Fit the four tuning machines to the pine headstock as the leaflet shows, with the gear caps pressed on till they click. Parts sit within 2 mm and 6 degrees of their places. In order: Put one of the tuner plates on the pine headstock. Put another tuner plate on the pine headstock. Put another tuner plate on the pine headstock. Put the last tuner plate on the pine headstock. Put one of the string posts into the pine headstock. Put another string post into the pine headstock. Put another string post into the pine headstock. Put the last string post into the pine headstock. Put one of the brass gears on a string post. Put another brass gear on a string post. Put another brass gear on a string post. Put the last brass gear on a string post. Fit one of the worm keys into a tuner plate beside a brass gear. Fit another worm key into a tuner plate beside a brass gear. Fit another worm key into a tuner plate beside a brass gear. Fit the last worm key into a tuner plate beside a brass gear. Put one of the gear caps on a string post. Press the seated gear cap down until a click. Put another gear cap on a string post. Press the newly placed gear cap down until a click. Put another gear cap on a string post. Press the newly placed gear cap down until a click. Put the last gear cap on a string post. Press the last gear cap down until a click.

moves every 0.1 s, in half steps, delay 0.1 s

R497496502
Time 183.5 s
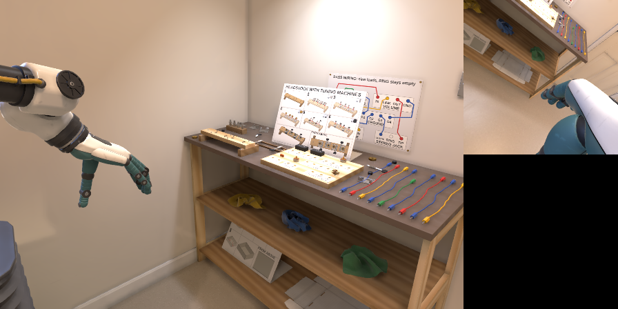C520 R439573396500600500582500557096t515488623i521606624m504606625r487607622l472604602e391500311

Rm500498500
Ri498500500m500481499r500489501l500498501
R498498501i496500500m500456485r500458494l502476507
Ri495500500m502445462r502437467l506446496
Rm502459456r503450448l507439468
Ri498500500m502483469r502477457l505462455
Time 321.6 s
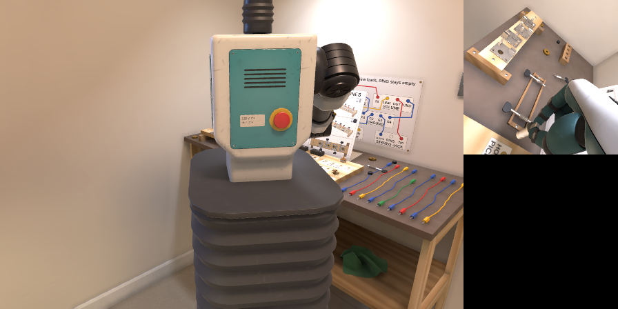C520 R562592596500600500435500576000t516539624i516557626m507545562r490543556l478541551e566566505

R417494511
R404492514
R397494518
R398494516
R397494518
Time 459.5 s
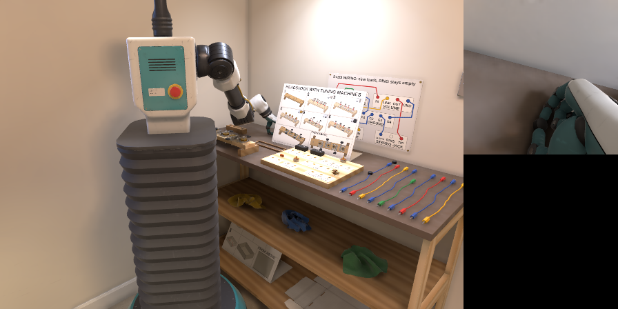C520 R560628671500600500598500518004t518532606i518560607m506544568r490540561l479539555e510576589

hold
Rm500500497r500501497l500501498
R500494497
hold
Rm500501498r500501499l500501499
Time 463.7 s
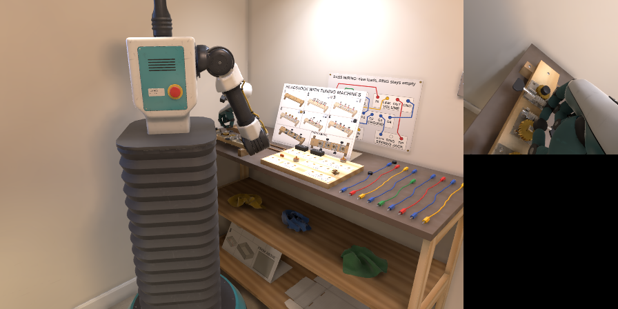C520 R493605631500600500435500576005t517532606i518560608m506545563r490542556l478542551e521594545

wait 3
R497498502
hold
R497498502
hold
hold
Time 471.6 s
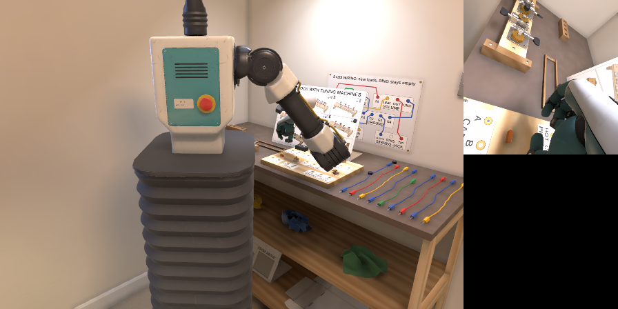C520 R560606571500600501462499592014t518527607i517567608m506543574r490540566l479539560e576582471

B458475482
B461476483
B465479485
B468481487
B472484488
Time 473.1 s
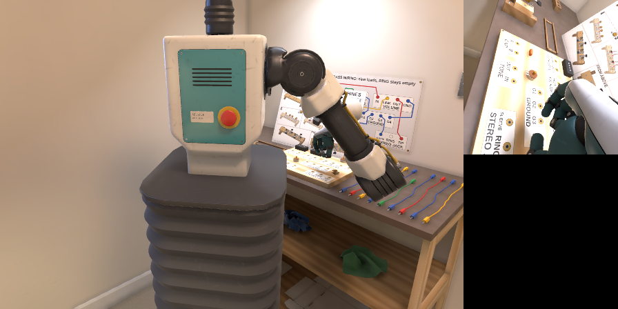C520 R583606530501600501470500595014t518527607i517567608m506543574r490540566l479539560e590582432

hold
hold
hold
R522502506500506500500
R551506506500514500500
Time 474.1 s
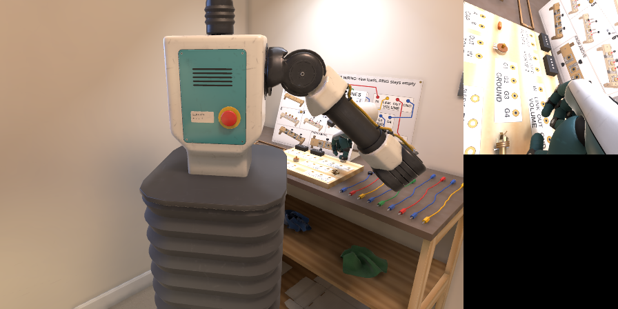C520 R606610533500600500490500599014t518527607i517568608m506543574r490540566l479539560e601572430

R601512512500528500500
R601516512499526498500
R593522511500524497500
R563534509500518497500
R535536506502512499500
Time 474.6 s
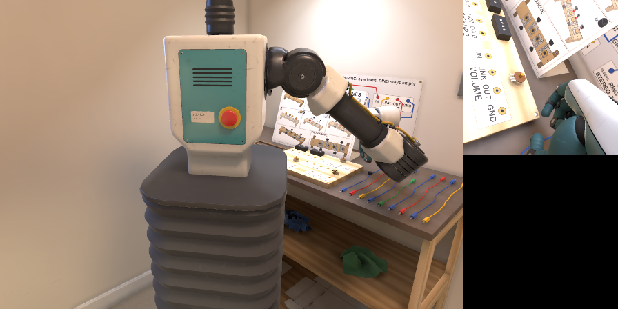C520 R631615536500600500513500599014t518527607i517568608m506543574r490540566l479539560e601572437

R511524501
R502506499
hold
hold
hold
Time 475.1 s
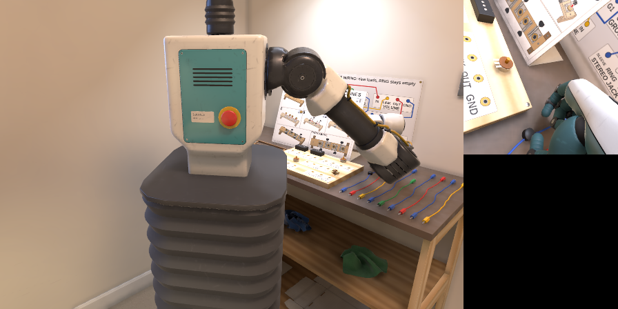C520 R634619536500600500516500599014t518527607i517568608m506543574r490540566l479539560e600573438

hold
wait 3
R501512494
R503528490499500498500
R501536492
R500532497
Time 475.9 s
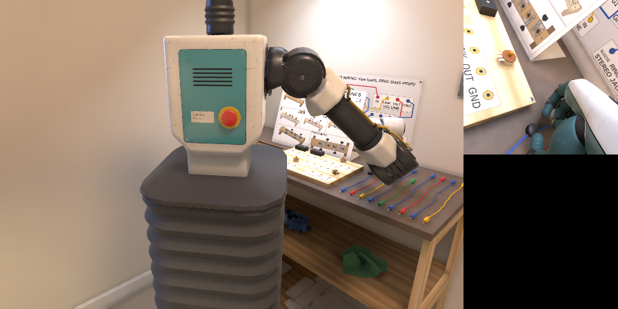C520 R635624535500600500516500599014t518527607i517568608m506543574r490540566l479539560e598575438

R500522500
R497514500
hold
hold
hold
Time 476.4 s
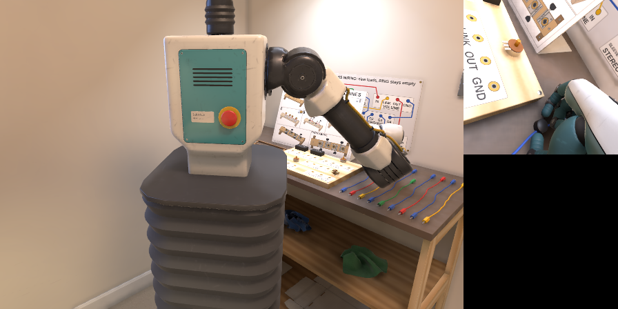C520 R635628535500600500516500599014t518527607i517568608m506543574r490540566l479539560e596577439

Rt500505500i501495500
hold
Ri501495500
Rt500502500i500495500
Ri500495500
Rt500497499i500499499
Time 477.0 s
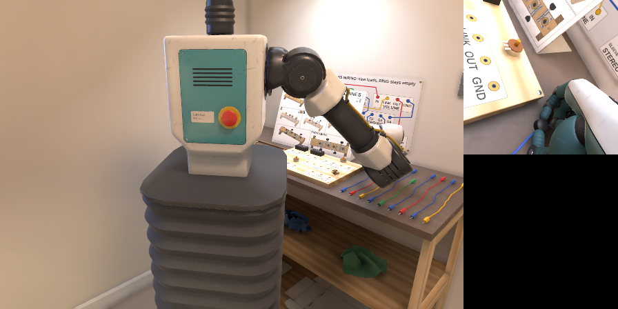C520 R635628535500600500516500599006t518531607i518561608m506543574r490540566l479539560e596577439

Rt500500498i500498498m500500499r500500499l500500499
Rt500504497i501496497m500500497r500500497l501500497
hold
Rt501505499i501494498m500500497r500500497l501501497
Rm500500497r500500497l501500497
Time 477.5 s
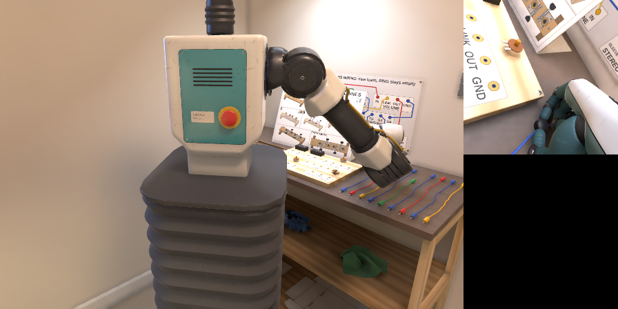C520 R635628535500600500516500599005t518532605i518560607m506543571r490540563l479539557e596577439

Ri501493498m500500497l500500498
Rt500505498m500500497r500500497l500500498
R497492500i501493497m500500497l500500498
R497472500m500500497r500501497l500501498
R494446505500502500500
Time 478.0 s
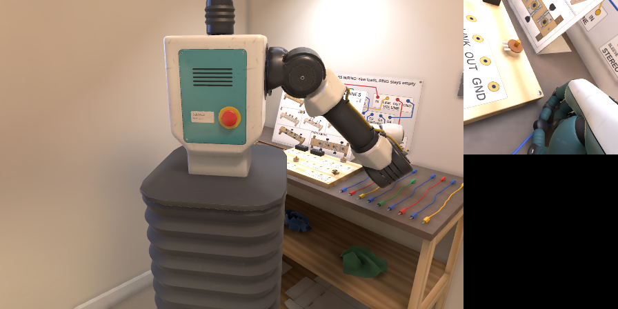C520 R635627535500600500516500599004t518532606i518560608m506543566r490540559l479540553e597576439

R479424519500506500500m500500497r500501498l500501498
R463418534500512500500
R445430553500520500500
R432452566500526500500m500501499r499501499l500501499
R424470575500528500500
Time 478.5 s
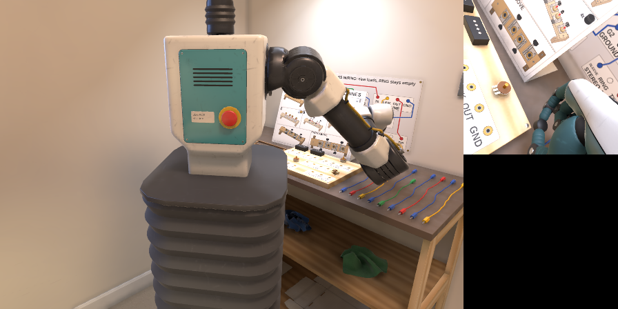C520 R625610545500600500529500596004t518532606i518560608m506544563r490541557l478541551e592579448

R424476575500528500500
R424478575500528500500
R424480575499528498500
R423480573499528498500
R423478573500528500500
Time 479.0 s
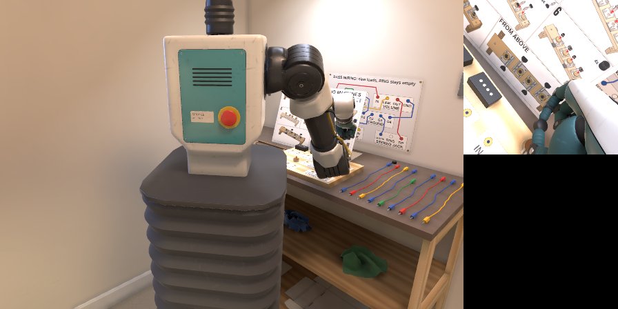C520 R606605564500600500552500585005t518532606i518560608m506544563r490542556l478542551e566586474

R426478571500526500500
R429478568499526498500
R437482559499522498500
R453486544502516499500
R474490523502510499500
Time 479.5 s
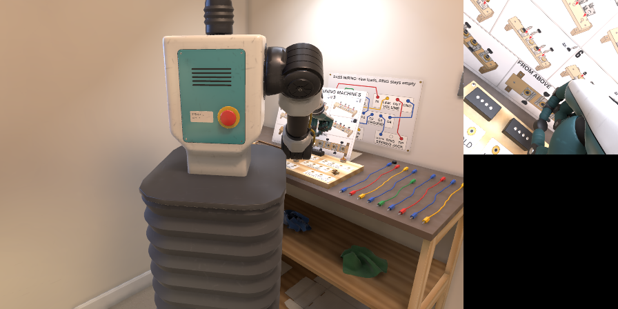C520 R590601581500600499568501573005t518532606i518560608m506544563r490542556l478542551e548578491

hold
hold
hold
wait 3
R498498497
hold
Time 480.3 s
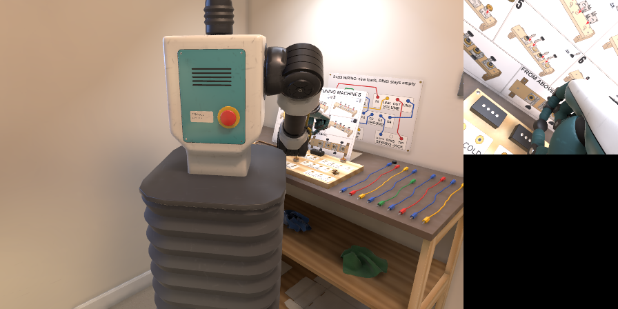C520 R589601581500600500569500572005t518532606i518560608m506544563r490542556l478542551e547578492

hold
R499496498
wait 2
B500500504
B501499514
B502498530
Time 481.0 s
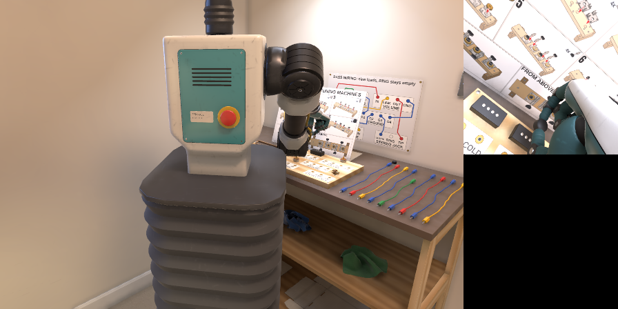C520 R588601582500600500569500572005t518532606i518560608m506544563r490542556l478542551e546578493

B503497545
B504496558
B506496567
B506496574
B506496574
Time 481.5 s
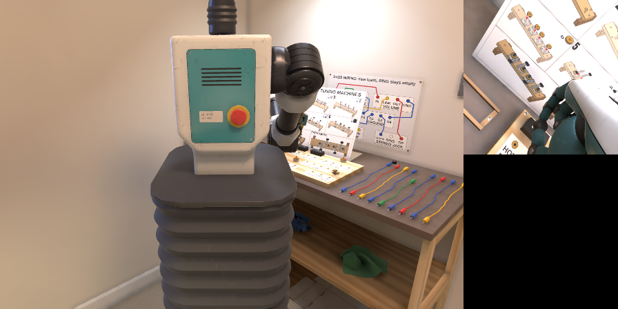C520 R561601600500600500554500584005t518532606i518560608m506544563r490542556l478542551e536578505

B505496571
B505496564
B504497554
B503497540
B501498525
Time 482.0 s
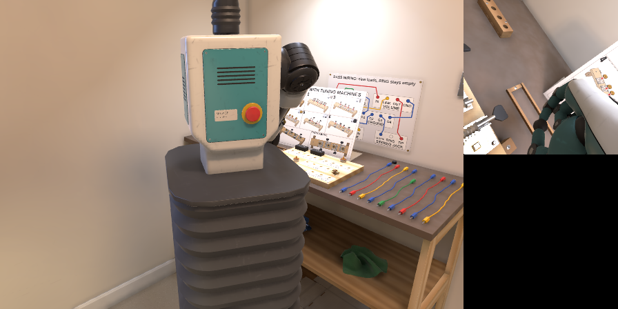C520 R525601613500600500534500594005t518532606i518560608m506544563r490542556l478542551e523578515

hold
hold
hold
hold
hold
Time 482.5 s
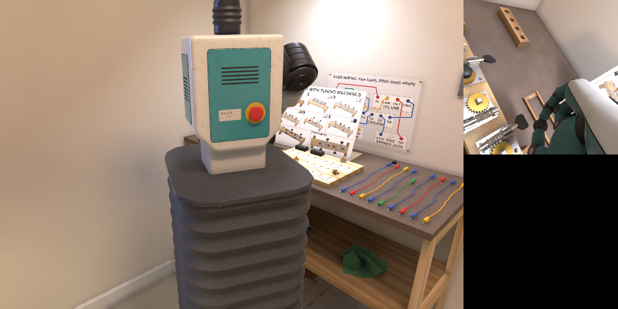C520 R521601614500600500531500595005t518532606i518560608m506544563r490542556l478542551e522578515

R472496507500508500500
R444494516500516500500
R414494527501522502500
R407500530503524500500
R423516522502520499500t499504498i502493496m500501500r500501500
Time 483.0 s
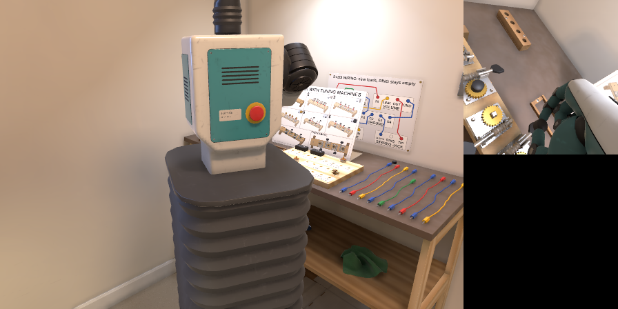C520 R509601618500600500542500591005t518532606i518560608m506544563r490542556l478542551e511569520

R454528513500512500500
R482522504500506500500
hold
hold
hold
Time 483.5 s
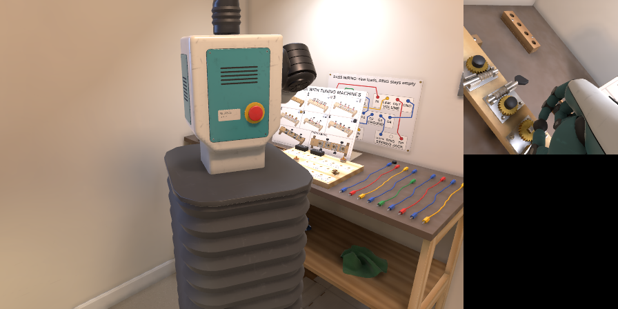C520 R501606621500600500549500587005t517532606i519560608m506545563r490543556l478542551e508564522

hold
hold
R499508498505500506500
R500518497507500509500
R502520496508500507500
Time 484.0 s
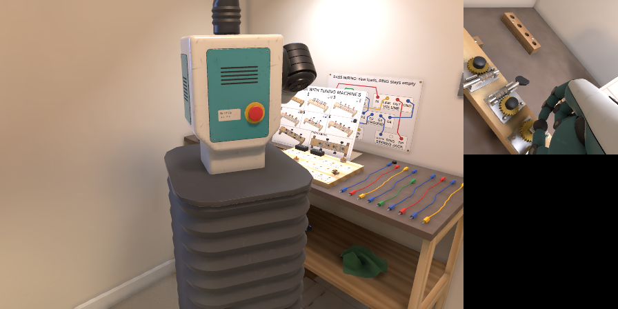C520 R501608621497600502549500587005t517532606i519560608m506545563r490543556l478542551e509567520

R499512498
R499508498
R499506498
R499504498
R499504496
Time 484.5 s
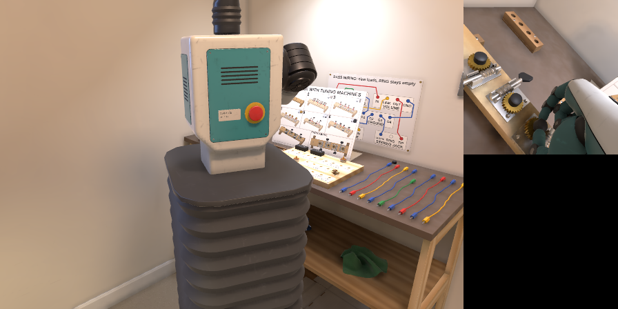C520 R501611621496600504549498587005t517532606i519560608m506545563r490543556l478542551e509568519

hold
hold
R499496498
hold
hold
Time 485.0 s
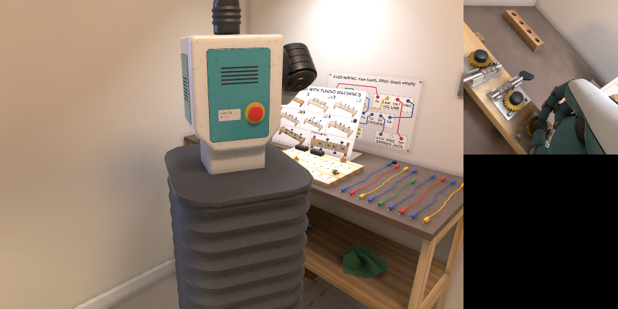C520 R501612621496600504549498587005t517532606i519560608m506545563r490543556l478542551e509568519

Rt501502499i500497498
Rt501500500i500499500
Rt500498500i500502500
Rt499495500i500504500
Rt499494501i499506499m500499503r500499502l500499501
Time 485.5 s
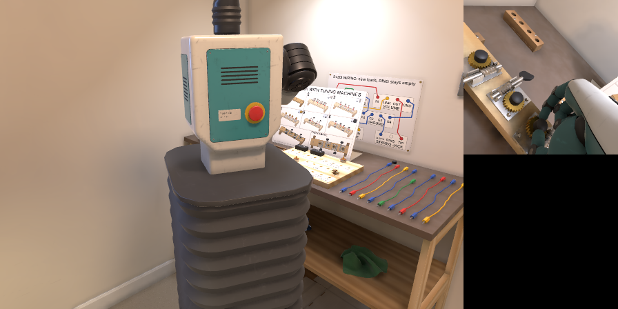C520 R501612621496600504549498587009t517530607i519562608m506545563r490543556l478542551e509568519

Rt500496500m500499506r500499504l501498505
Rt500499500i499503500l500499504
Rm500500506r500499506l501498504
Rm500500505r500499505l501499504
Rm500499505r500499505l501499504
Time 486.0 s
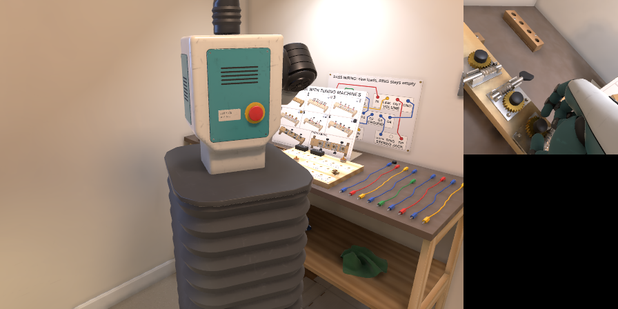C520 R501612621496600504549498587014t517527607i518567608m506544571r490541563l479539556e509568519

Rr500500502
Rr500500501
Rr500500501
R498494497
R498482497
R499470498499500498500t501505500i500495500l500500501
R500474497495500497500
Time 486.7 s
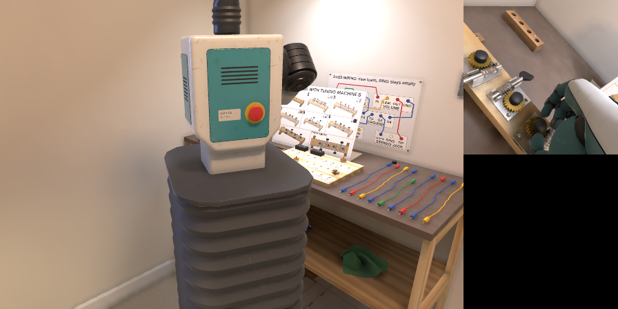C520 R501610621496600504549498587013t517527607i518567608m506543574r490540566l479539559e509568520

R502486496491500492500i500495500
Rt500502500i501495500
R499498498i501495500
R498506497t500502500i501495500
R499510496t500503500i500495500
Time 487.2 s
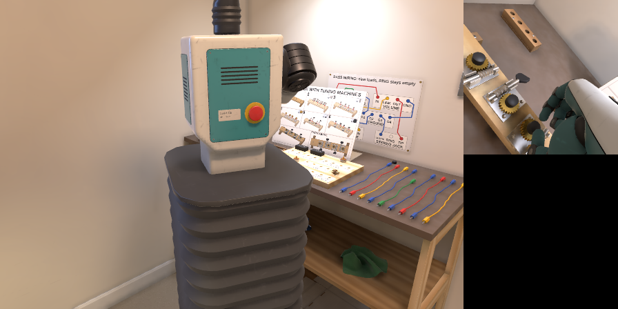C520 R501608621500600500549500587004t518532607i519559608m506543574r490540566l479539560e508565521

R499516496t500504500i500495500
R499518496t500502500i500495500
R499526496t500500499i500499500
R500532497t501502499i500499499m500500499r500500499l500501499
Rt501503499i500499499m500500497r500500497l501500498
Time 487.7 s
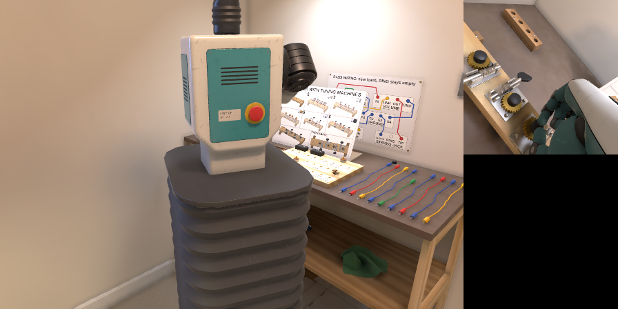C520 R501610621500600501549499587000t517534605i519553606m506543574r490540566l479539560e509565521

Rl501500497
Rm500500497r500500497l501500497
Ri500499501m500500497r500500497
R502526499
Rm500500498r500501498l500501499
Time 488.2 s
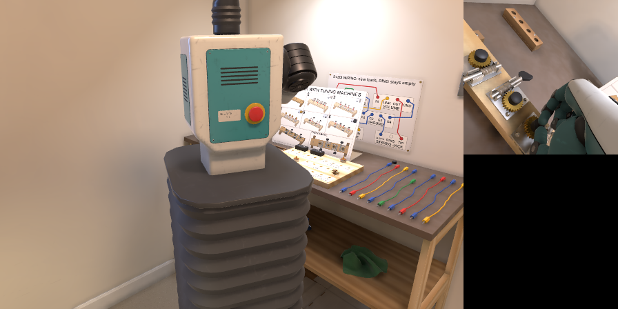C520 R501610621499600502549499587000t517536604i519553605m506543569r490540562l479539556e509565521

R503510498t501500501i500501502
R505484496496502498500t501497502i499506503m500500502r500500501l500500501
R529466488497508500500t500493502i498512503m500501504r500500503l500499503
R563460473500520500500t500491503i498513502r500501503
R592474456501528502500t500494501m500500502r500500502
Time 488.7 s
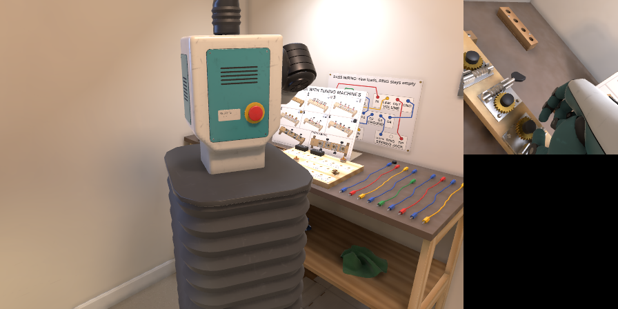C520 R507606619500600500554500584009t517529607i518563608m506544572r490541563l479539558e511568520

R602490448501532502500m500500502r500500502l500500502
R606502450500532500500m500500502
R603508453500532500500t500500499m500500502r500499501
R604508454500532500500r500499501
R604508454501534502500
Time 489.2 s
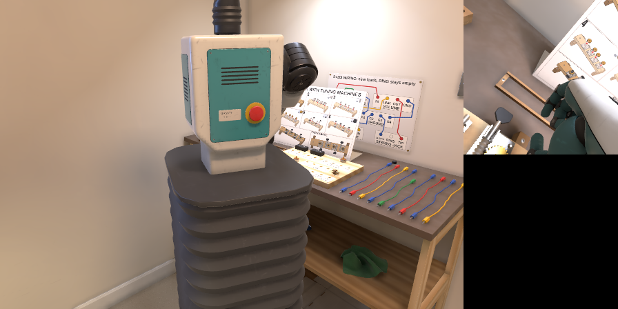C520 R533607607499600502575500566013t518527606i517567608m506544574r490540566l478539560e524580513

R604506451501534502500
R603506450501532502500
R603504450501532502500
R601504451504532502500
R600504449504534502500
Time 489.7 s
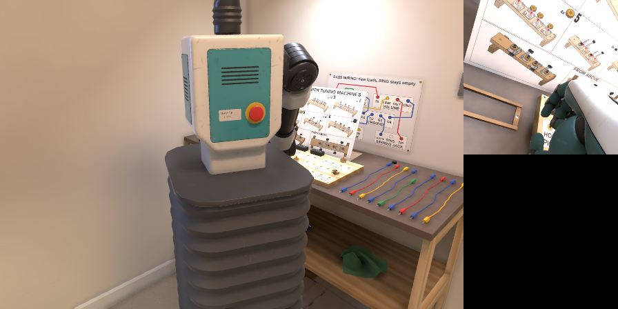C520 R560609595497600505591501541013t518527606i517567608m506544574r490540566l478539560e543587506

R600504447506534501500
R600502447508534501500
R601500444510534503500
R601500444510534503500
R601500444510534500500
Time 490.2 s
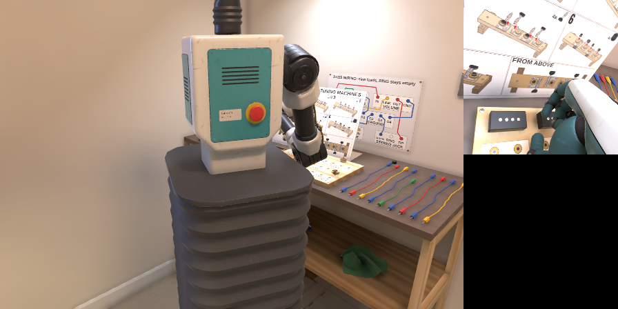C520 R586610582498599513599501512013t518527606i517567608m506544574r490540566l478539560e568587496

R599502445512532499500
R598504446514530499500
R599506448514528499500
R602508448516528498500
R601512451518526496500
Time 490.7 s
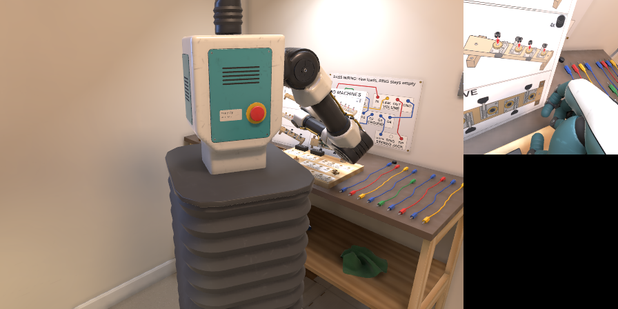C520 R612613569504597525599500486013t518527606i517567608m506544574r490540566l478539560e597574481

R601514454519524495500
R592514461518520496500
R575510472513514497500
R567508478510512497500
R559508481506510498500
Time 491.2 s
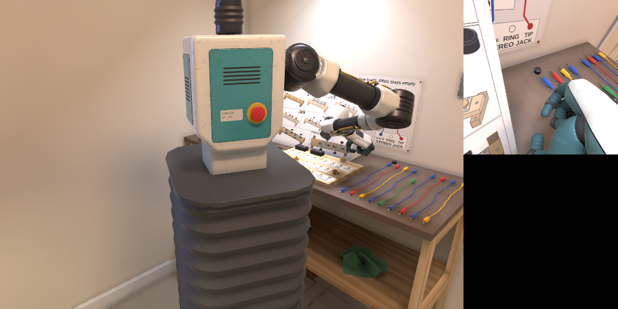C520 R635617561512592537596500471013t518527606i517567608m506544574r490540566l478539560e616544476

R559508487e513428526
R561506490500504500500e507444528
R562502492500504500500e501480512
R563498493497504500500e500502500
R565496495496502501500e496538482
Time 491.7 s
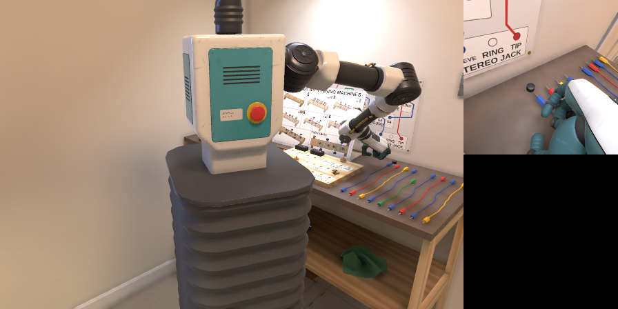C520 R651619559514592537594500466013t518527606i517567608m506544574r490540566l478539560e618533480

R563494499494500502500e490566477
R562496502491498505500
R561496506488496504500
R555498505487496503500
R531498504491498502500
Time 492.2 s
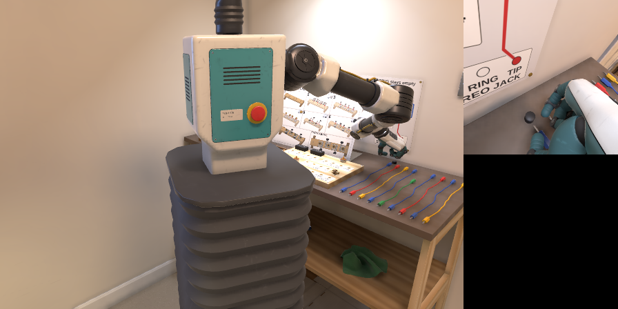C520 R667619560509595529595501468013t518527606i517567608m506544574r490540566l478539560e613549479

hold
hold
hold
hold
hold
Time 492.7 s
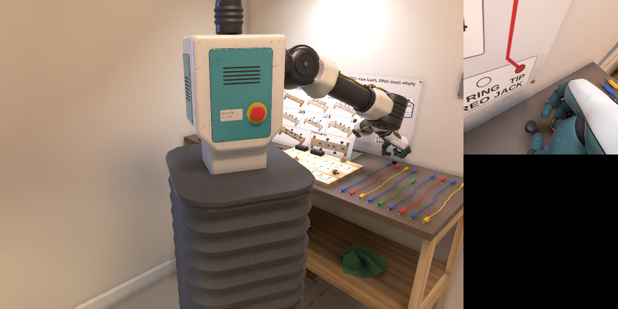C520 R669619560509596528595500468013t518527606i517567608m506544574r490540566l478539560e612552480

hold
R496494498
R494492499
hold
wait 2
R503512498500498500500
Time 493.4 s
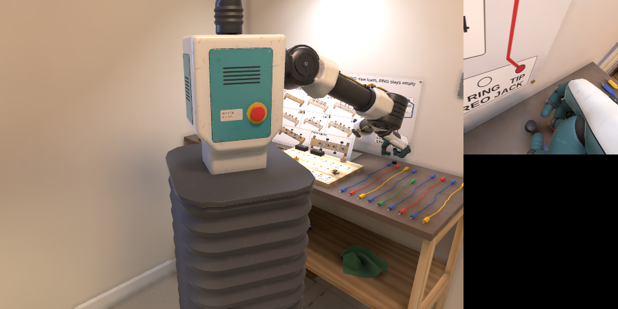C520 R668619560509596528595500468013t518527606i517567608m506544574r490540566l478539560e612551480

R509530498
R511540501
R509530508
R505520506
R502512503
